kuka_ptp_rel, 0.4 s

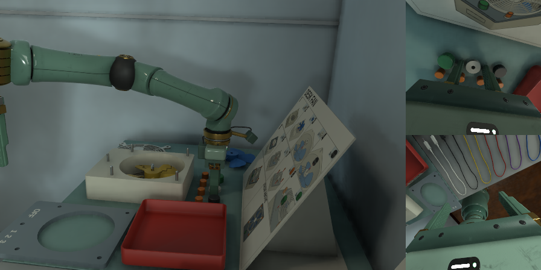R joints 129 29 -95 110 -101 109 -134, 440 -87 1014, 0 0 -100, 0 -100 0, 110. L joints 93 53 -90 66 116 -96 57, 594 441 793, 0 0 -100, 26 -97 0, 44. Torso joints 216. Base. Camera 861 -351 1205, -34 89 -31, 93 37 3

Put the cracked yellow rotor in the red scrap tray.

L: PTP_REL {A1 3.28, A2 2.43, A3 0.13, A4 4.59, A5 2.39, A6 -4.52, A7 4.03}
